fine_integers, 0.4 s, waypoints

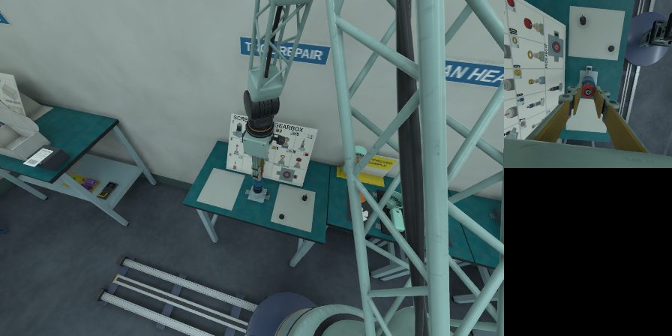R 535 352 192, 1 0 -100, -100 4 -1, 32. Camera 51 232 864, 58 18 -79, 29 -96 0
53489,35156,19159,-21757,22627,-101,3172

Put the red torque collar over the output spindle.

53494,35156,19067,-13522,28338,-38,2104
